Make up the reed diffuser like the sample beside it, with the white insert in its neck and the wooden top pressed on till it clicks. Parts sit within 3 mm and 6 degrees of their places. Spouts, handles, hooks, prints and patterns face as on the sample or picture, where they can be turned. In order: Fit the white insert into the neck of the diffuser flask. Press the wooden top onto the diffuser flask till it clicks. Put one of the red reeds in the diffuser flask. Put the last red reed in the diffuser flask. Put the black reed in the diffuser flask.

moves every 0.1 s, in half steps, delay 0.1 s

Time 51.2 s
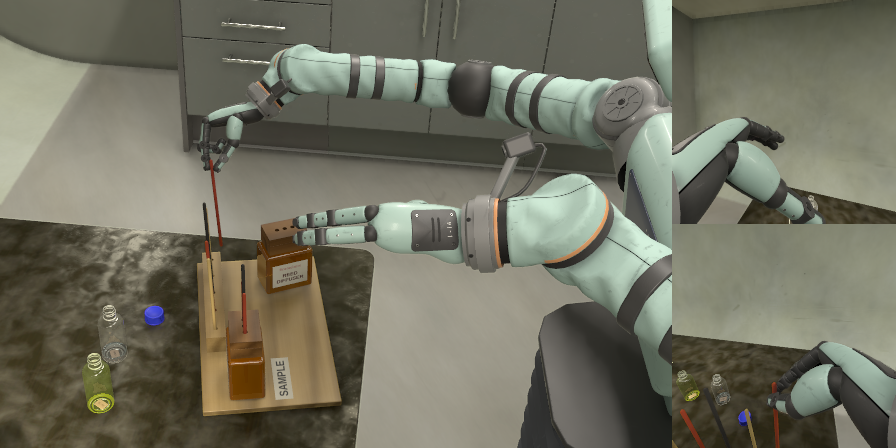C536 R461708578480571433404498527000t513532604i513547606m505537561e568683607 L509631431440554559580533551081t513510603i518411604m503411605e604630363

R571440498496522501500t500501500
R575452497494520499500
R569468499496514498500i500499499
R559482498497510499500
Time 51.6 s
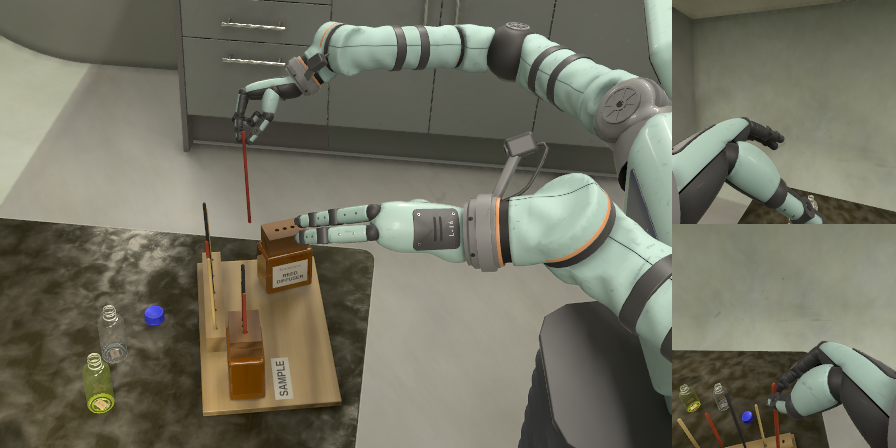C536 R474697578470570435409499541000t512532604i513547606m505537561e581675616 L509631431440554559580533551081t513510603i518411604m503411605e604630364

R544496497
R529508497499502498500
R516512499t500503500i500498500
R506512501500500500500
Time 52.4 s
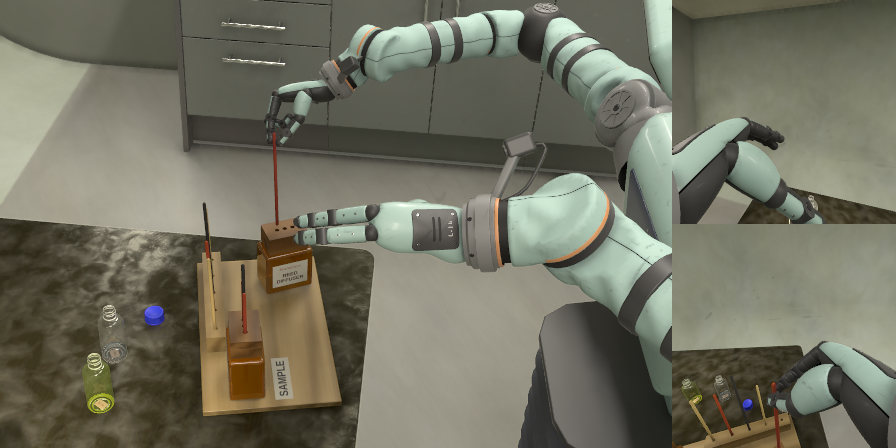C536 R484698578467569436411500546000t513532604i513547606m505537561e590670620 L509631431440554559580533551081t513510603i518411604m503411605e604630364

hold
R503498498501500502500
R505498497i500499499
R505498494502500503500
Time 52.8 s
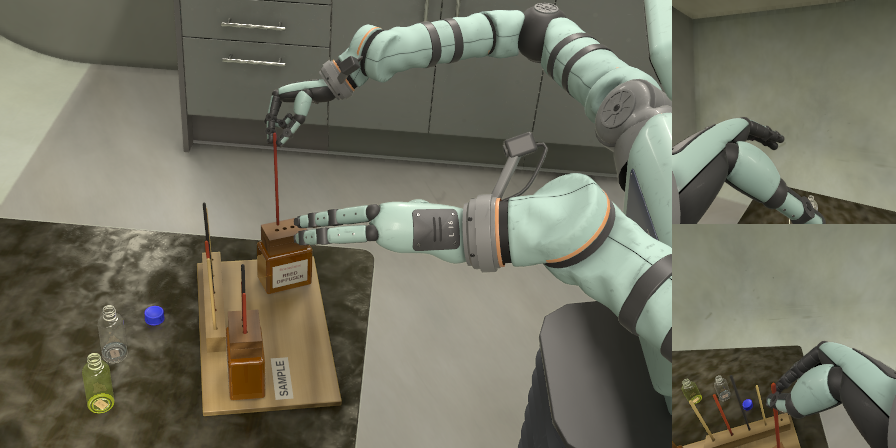C536 R485698578466569436411499546000t513532605i513547606m505537561e591670620 L509631431440554559580533551081t513510603i518411604m503411605e604630364

R506498491502500506500
R506498491503500508500
R506498491503500508500
hold
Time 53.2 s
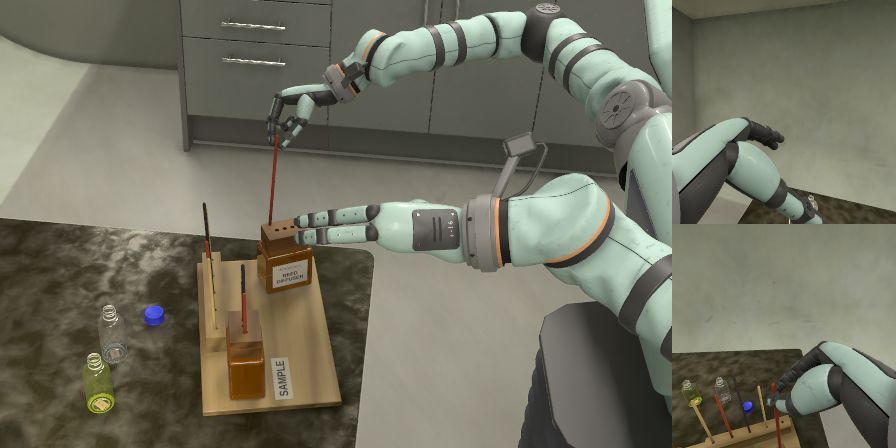C536 R485699577463569437411494546000t513532605i513547605m505537561e592670620 L509631431440554559580533551081t513510603i518411604m503411605e604630364

R504498495501500502500
R503498498501500502500
R503500498
R502502499
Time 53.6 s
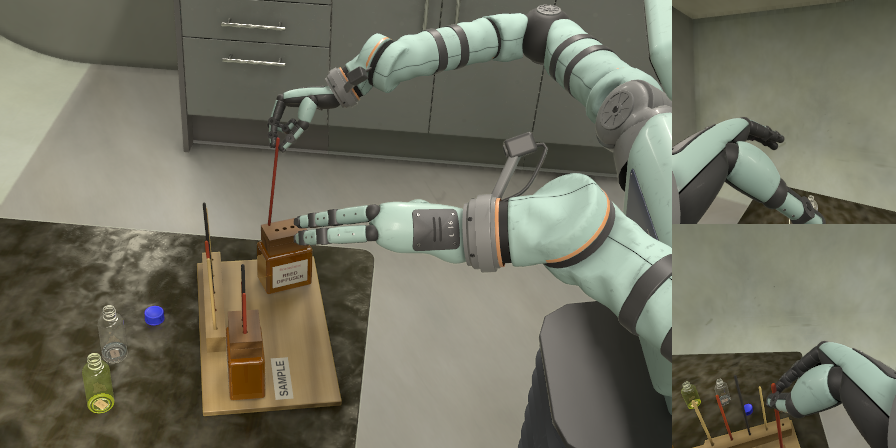C536 R486699576462568438411493546000t513532605i513547605m505537561e592671620 L509631431440554559580533551081t513510603i518411604m503411605e604630364

R502502499
R503500501
R503500501
hold
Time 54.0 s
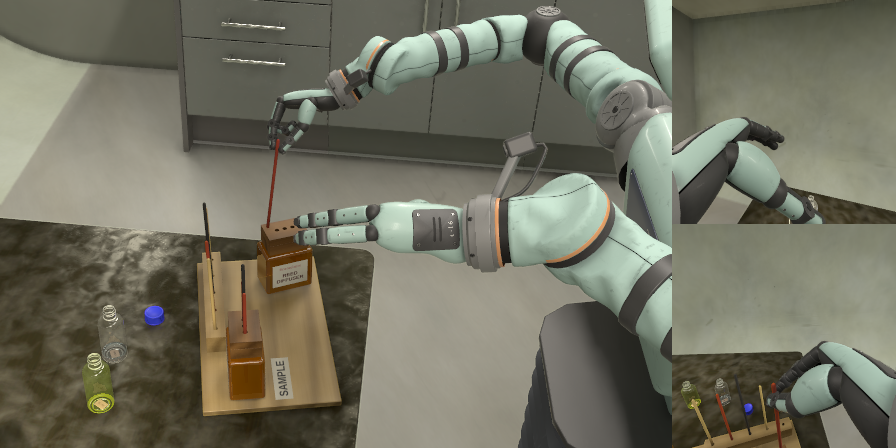C536 R486700576462568438411493546000t513532605i513547605m505537561e592671620 L509631431440554559580533551081t513510603i518411604m503411605e604630364

hold
Ri500499500
R502494499
R502492499
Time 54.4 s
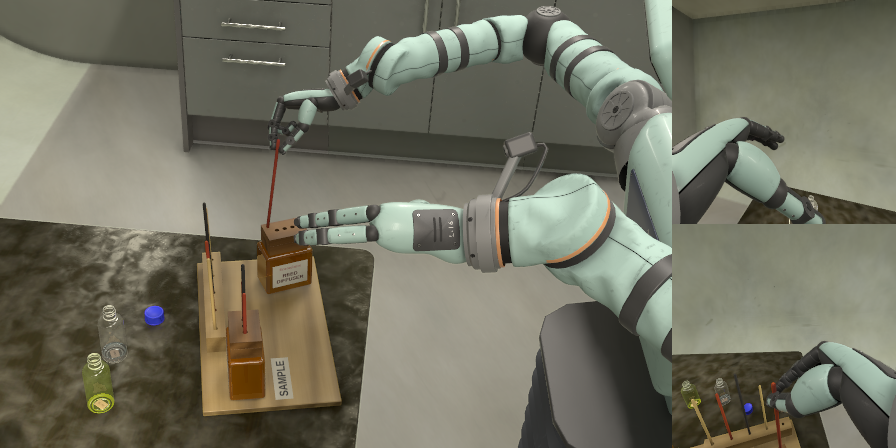C536 R486700576462568438411493546000t513532605i513547606m505537561e592671620 L509631431440554559580533551081t513510603i518411604m503411605e604630364

R502490499
R503490501
R503492501
R501494502
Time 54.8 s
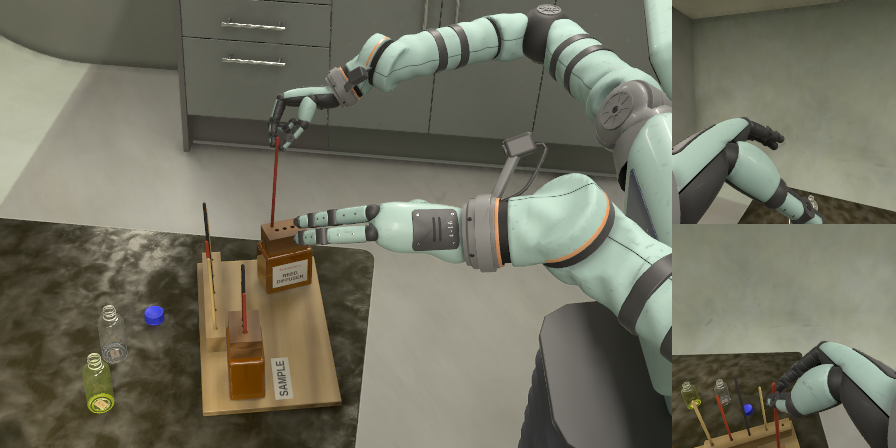C536 R486699576462568438411493546000t513532605i513547606m505537561e592670620 L509631431440554559580533551081t513510603i518411604m503411605e604630364

R501496504
R499496506
R497496507
R499496506
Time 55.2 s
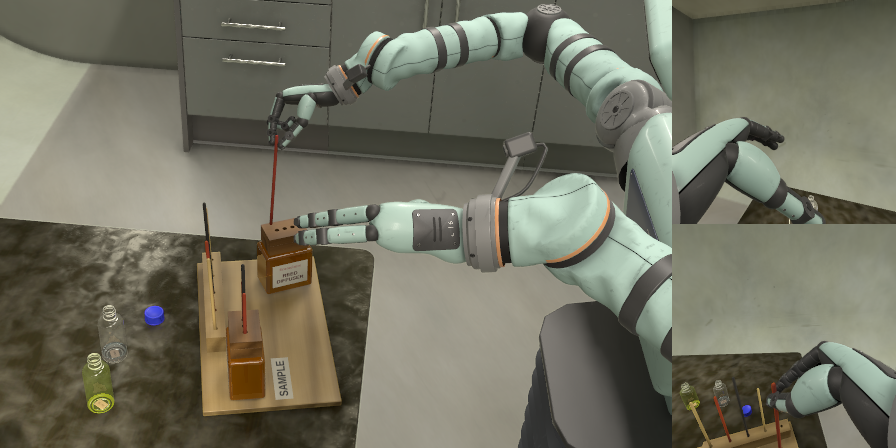C536 R485698577462568438411493546000t513532605i513547606m505537561e592670620 L509631431440554559580533551081t513510603i518411604m503411605e604630364

R501496504
R501498504
hold
hold
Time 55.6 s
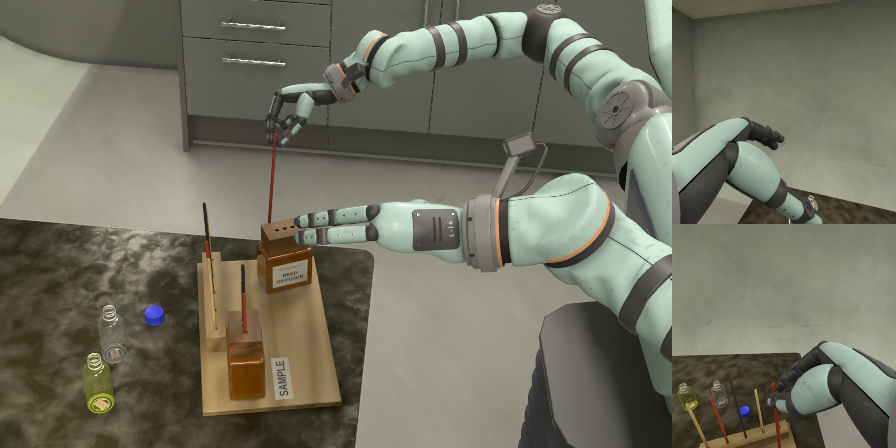C536 R484699578462568438411493546000t513532605i513547606m505537561e592670620 L509631431440554559580533551081t513510603i518411604m503411605e604630364

hold
hold
R503496498
R503496498499500498500
